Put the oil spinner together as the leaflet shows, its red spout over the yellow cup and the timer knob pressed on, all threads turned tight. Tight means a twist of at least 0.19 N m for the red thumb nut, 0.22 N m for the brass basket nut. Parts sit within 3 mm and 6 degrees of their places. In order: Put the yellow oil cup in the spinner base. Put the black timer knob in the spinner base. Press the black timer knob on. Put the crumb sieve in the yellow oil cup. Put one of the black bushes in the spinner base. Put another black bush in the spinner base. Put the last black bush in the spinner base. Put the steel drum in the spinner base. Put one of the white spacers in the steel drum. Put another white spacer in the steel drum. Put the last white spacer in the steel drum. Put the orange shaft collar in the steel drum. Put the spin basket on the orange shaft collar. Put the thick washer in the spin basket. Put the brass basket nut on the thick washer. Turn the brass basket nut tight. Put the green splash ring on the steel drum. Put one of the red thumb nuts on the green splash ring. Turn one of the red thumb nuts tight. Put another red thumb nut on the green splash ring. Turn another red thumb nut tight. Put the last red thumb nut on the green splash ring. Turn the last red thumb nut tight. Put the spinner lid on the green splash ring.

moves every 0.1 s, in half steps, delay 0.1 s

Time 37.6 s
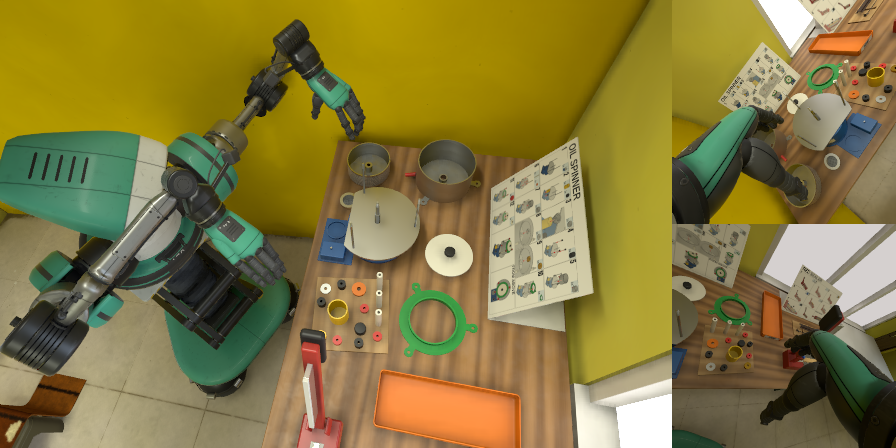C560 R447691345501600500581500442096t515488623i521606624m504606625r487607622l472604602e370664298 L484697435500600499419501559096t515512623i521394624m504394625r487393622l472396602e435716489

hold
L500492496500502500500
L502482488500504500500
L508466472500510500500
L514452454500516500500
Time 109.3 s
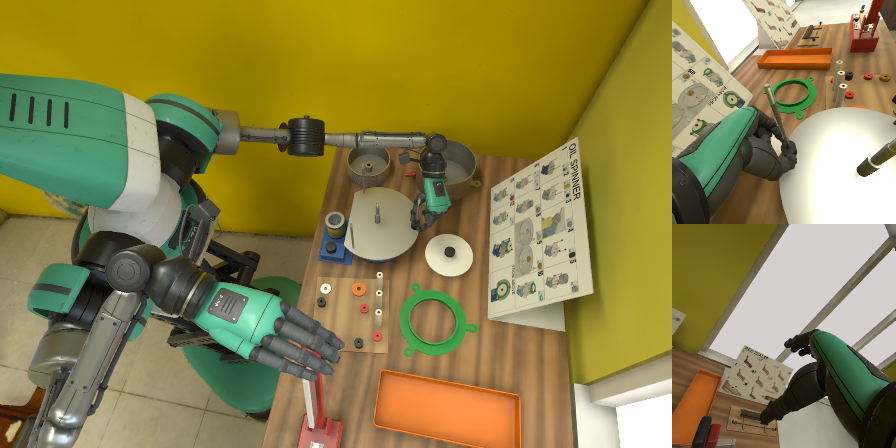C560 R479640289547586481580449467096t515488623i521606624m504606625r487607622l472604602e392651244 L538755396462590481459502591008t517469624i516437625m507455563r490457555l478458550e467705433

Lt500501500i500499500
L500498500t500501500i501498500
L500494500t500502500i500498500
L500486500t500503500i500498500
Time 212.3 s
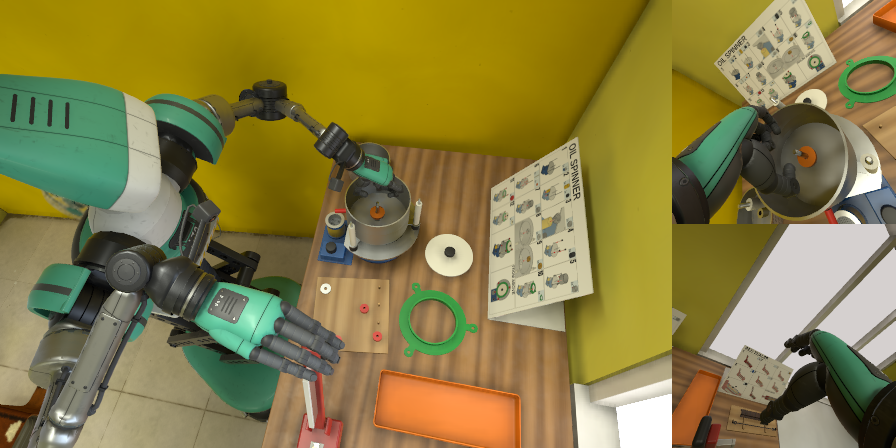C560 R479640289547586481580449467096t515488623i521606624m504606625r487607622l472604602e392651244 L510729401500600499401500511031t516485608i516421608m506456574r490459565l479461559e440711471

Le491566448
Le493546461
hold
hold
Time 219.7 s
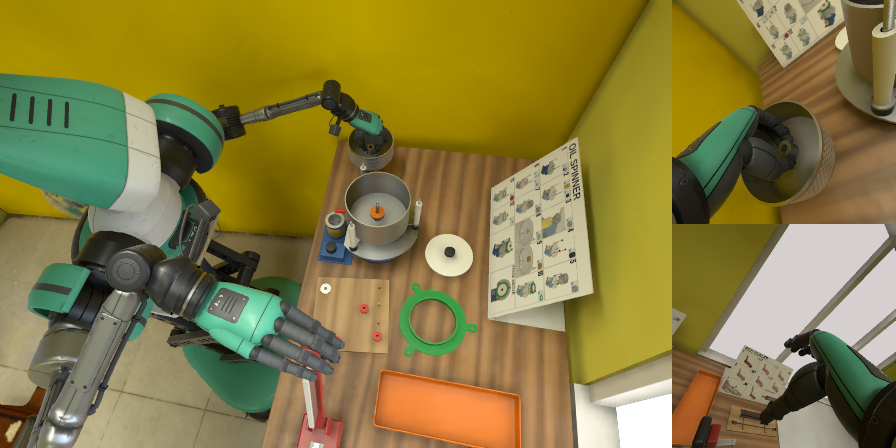C560 R479640289547586481580449467096t515488623i521606624m504606625r487607622l472604602e392651244 L509750461500600499401500511016t515469624i524438625m506438625r490458556l478458551e405728471

L519398468
L521402460
L522408448
L522416439498500500500
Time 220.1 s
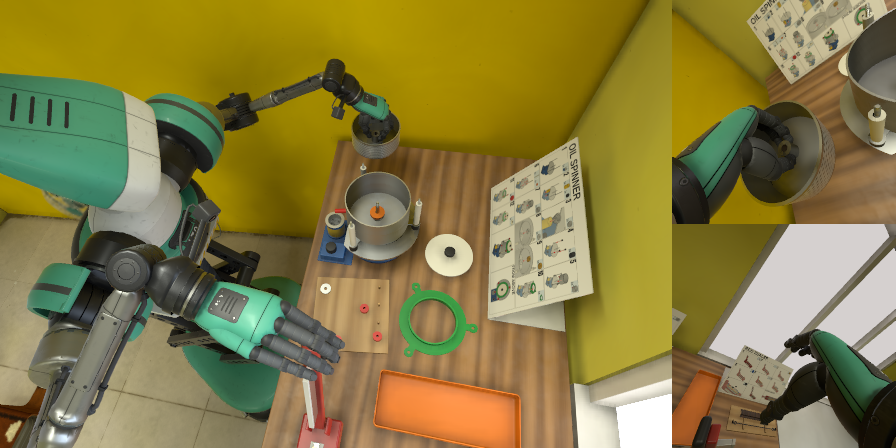C560 R479640289547586481580449467096t515488623i521606624m504606625r487607622l472604602e392651244 L512730455500600499401500511016t515469624i524438625m506438625r490458556l478458551e415720476

L521428425
L519444416
L514462406
L505478398
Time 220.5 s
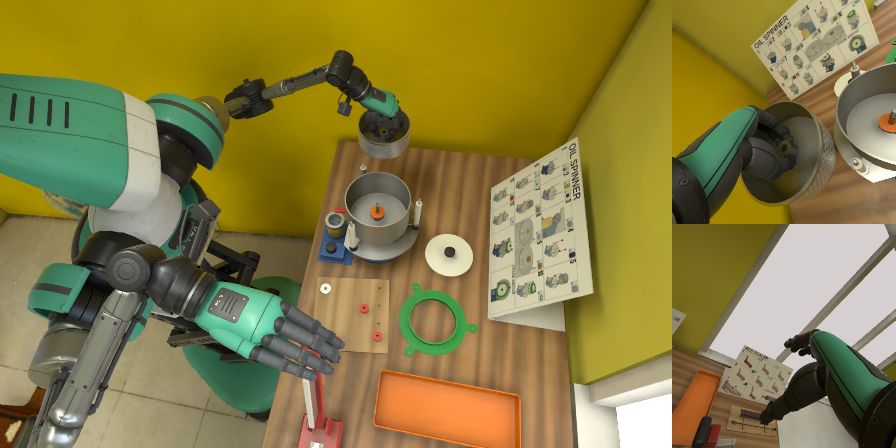C560 R479640289547586480580449467096t515488623i521606624m504606625r487607622l472604602e392651244 L517715441500600499401500511016t515469624i524438625m506438625r490458556l478458551e428711477

L496496394
L489512396498500500500
L480528400
L472538408
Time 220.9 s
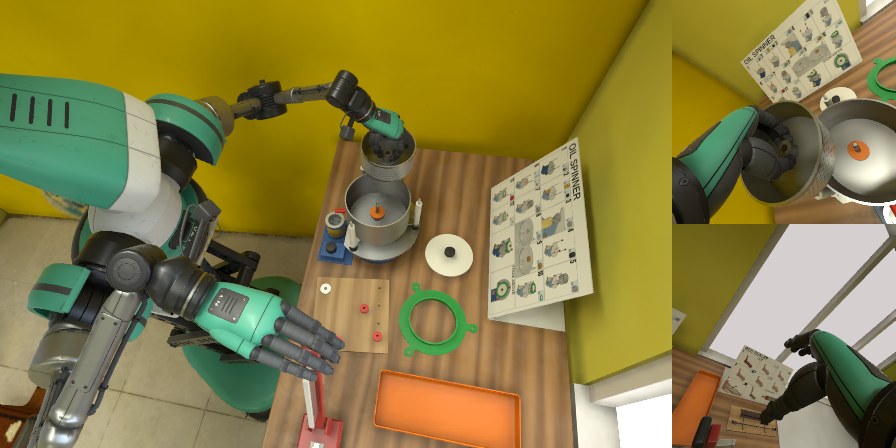C560 R479640289547586480580449467096t515488623i521606624m504606625r487607622l472604602e392651244 L517714420500600499401500511016t515469624i524438625m506438625r490458556l478458551e439710472

L466548421
L468550438
L477542461
L487530480
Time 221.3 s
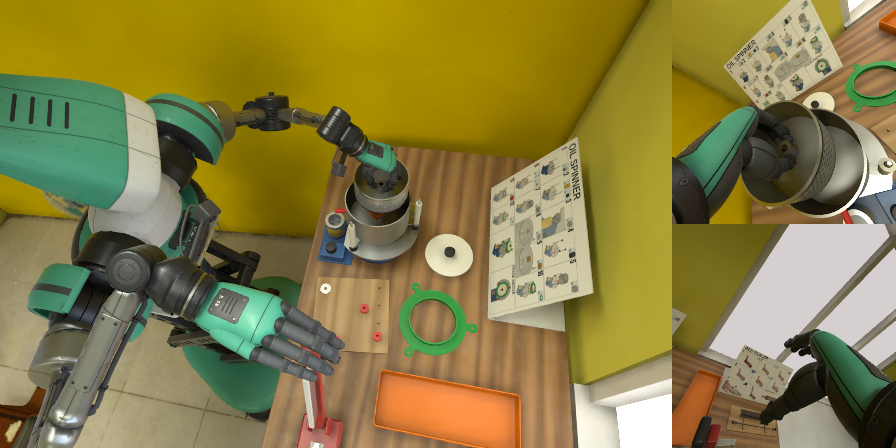C560 R479640289547586481580449467096t515488623i521606624m504606625r487607622l472604602e392651244 L512723404500600499401500511016t515469624i524438625m506438625r490458556l478458551e441716466

L494514492
hold
hold
hold
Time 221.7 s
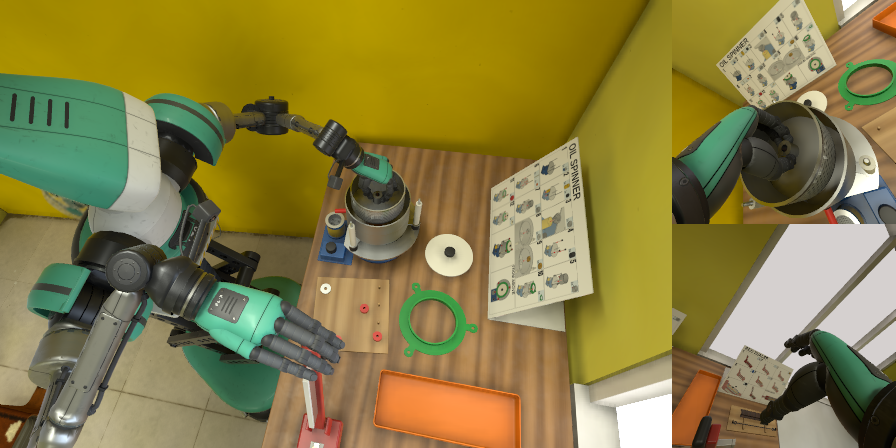C560 R479640289547586481580449467096t515488623i521606624m504606625r487607622l472604602e392651244 L510727401500600498401500511016t515469624i524438625m506438625r490458556l478458551e439718465

hold
L500500502
L500504502
L500508502502500500500
L500510500
L500510500
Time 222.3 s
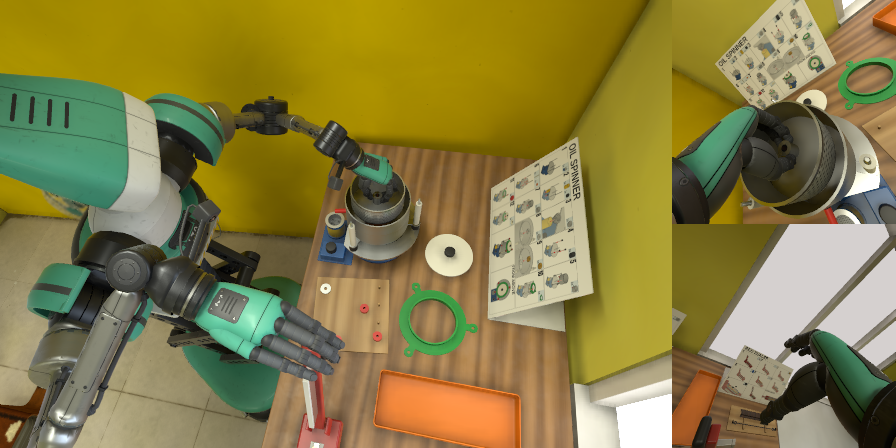C560 R479640289547586481580449467096t515488623i521606624m504606625r487607622l472604602e392651244 L510728401499600499401499511016t515469624i524438625m506438625r490458556l478458551e439718465

L500510500
L500510500
L498510500
L498508500
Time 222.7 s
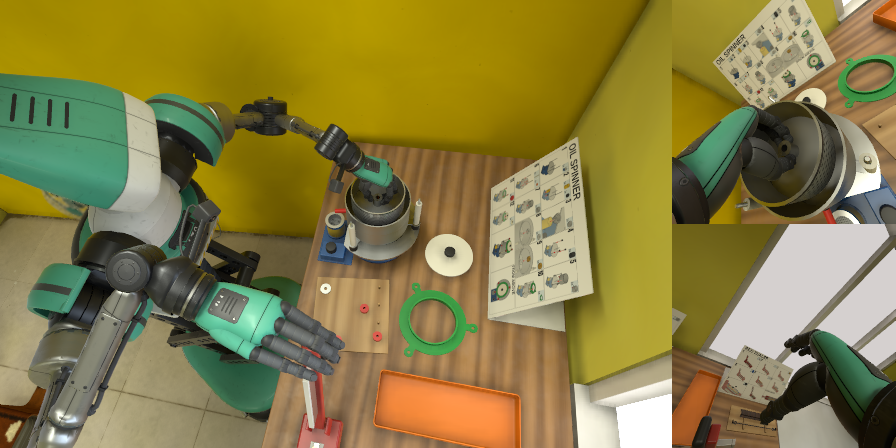C560 R479640289547586481580449467096t515488623i521606624m504606625r487607622l472604602e392651244 L510731401499600499401499511016t515469624i524438625m506438625r490458556l478458551e438719466

L500508500
L500510500
L500510500
L498508500
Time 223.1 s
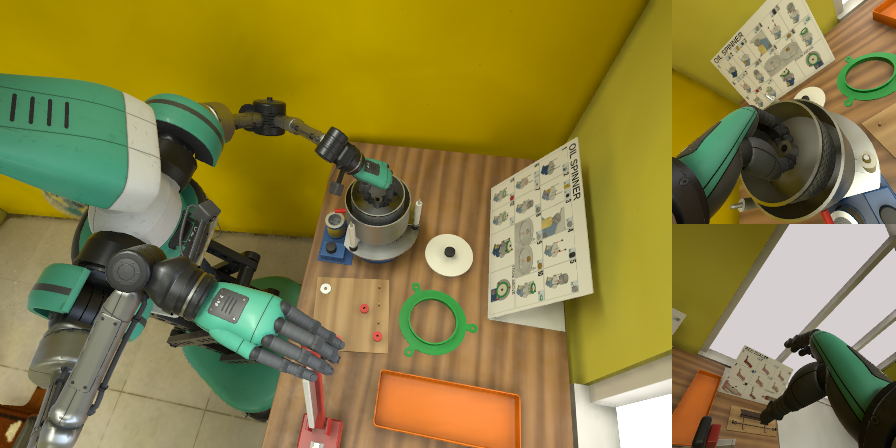C560 R479640289547586481580449467096t515488623i521606624m504606625r487607622l472604602e392651244 L510733401499600499401499511016t515469624i524438625m506438625r490458556l478458551e437719466

L500508502
L500506500
L500502500
hold
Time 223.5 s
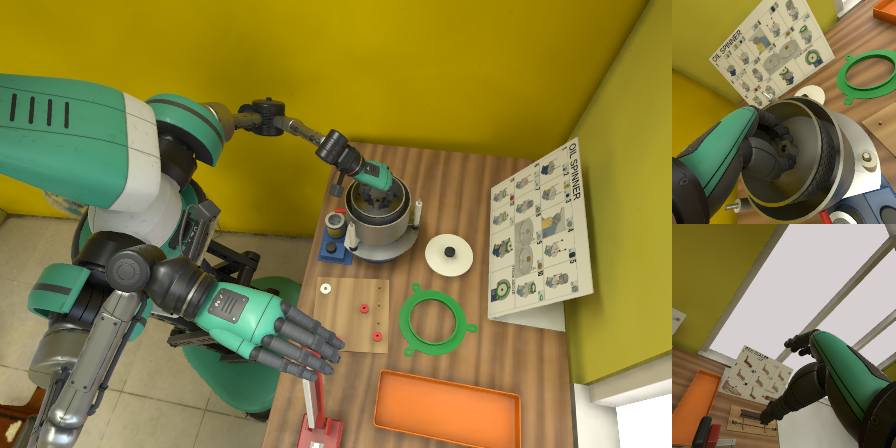C560 R479640289547586481580449467096t515488623i521606624m504606625r487607622l472604602e392651244 L510735401499600499401499511016t515469624i524438625m506438625r490458556l478458551e436720466

hold
L500508500
L498518500
L498526500
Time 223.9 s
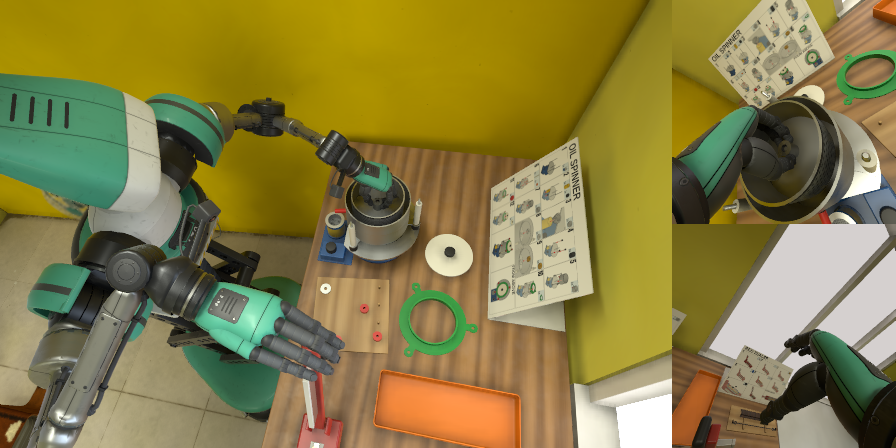C560 R479640289547586481580449467096t515488623i521606624m504606625r487607622l472604602e392651244 L510736401499600499401499511016t515469624i524438625m506438625r490458556l478458551e436720466

L500526502
L500518500
L500510500
L500504500
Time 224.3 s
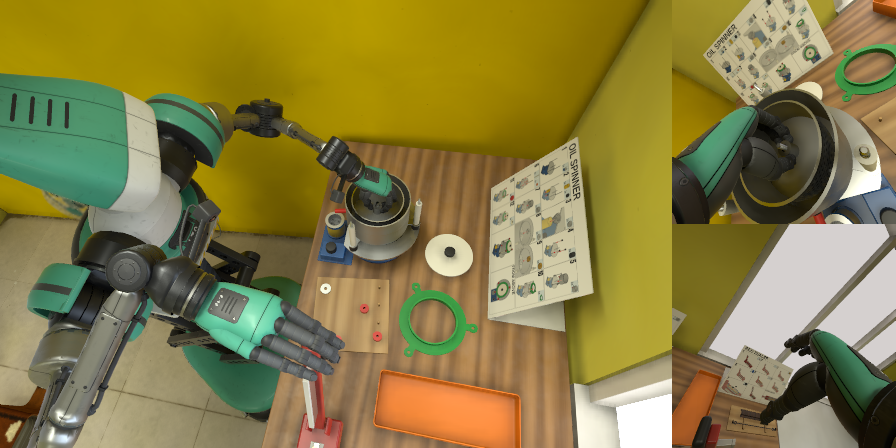C560 R479640289547586481580449467096t515488623i521606624m504606625r487607622l472604602e392651244 L510741401499600499401499511016t515469624i524438625m506438625r490458556l478458551e434721467

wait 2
Lt501492498i499504499m500504499
L498498500t500501500i500501500m500501500
Li500499500m500499500
L500498500t500501500i500498500m500498500
